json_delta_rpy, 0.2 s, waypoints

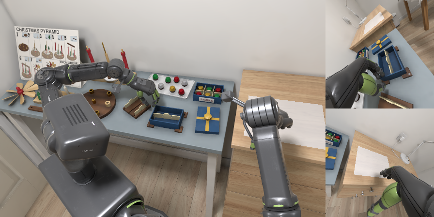R 474 -290 228, 0 0 -100, 100 0 0, 96, tips 15 -12 123, 21 106 124, 4 106 125, -13 107 122, -28 104 102. L 430 212 68, 4 -5 -100, -63 77 -6, 15, tips 15 -32 125, 24 -62 126, 6 -62 125, -10 -40 66, -21 -39 60. Base. Camera -12 -449 848, 42 55 -72, 71 -69 -11

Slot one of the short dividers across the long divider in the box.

{"right": {"position": {"x": 0.0, "y": -0.1, "z": -0.1}}, "left": {"position": {"x": -1.4, "y": 10.0, "z": -0.9}, "rotation": {"roll": 0.0, "pitch": 0.0, "yaw": -9.0}, "thumb": {"thumb_x": -0.2, "thumb_y": -0.1, "thumb_z": 0.0}, "index": {"index_x": 0.2, "index_y": -0.5, "index_z": -0.7}, "middle": {"middle_x": 0.0, "middle_y": -0.1, "middle_z": 0.0}, "ring": {"ring_x": -0.1, "ring_y": 0.0, "ring_z": -0.7}, "little": {"little_x": 0.3, "little_y": 0.0, "little_z": 0.1}}, "base": {"forward": -0.1, "left": 0.1, "turn_left": 0.0}}
